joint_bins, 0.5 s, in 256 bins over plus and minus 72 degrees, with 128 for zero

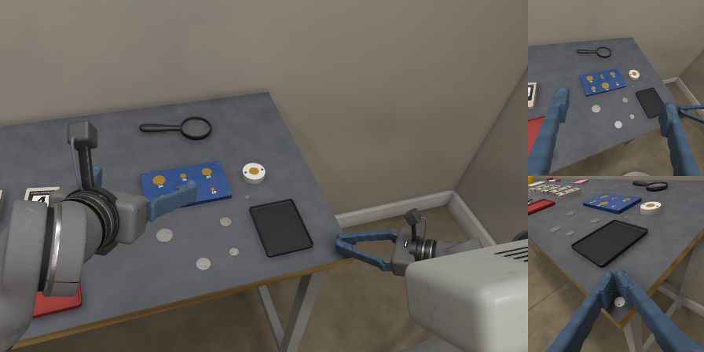R joints 13 69 -52 126 16 -11 -138, 461 -169 22, 63 68 -38, 73 -68 0, 0. L joints 42 68 -7 143 -128 93 7, 452 235 344, 71 -43 -56, -49 -87 5, 124. Camera -3 270 854, 61 -30 -73, -34 -93 10

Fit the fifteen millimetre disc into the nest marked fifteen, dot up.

123 126 133 129 125 125 131 0 128 128 128 128 128 128 128 255
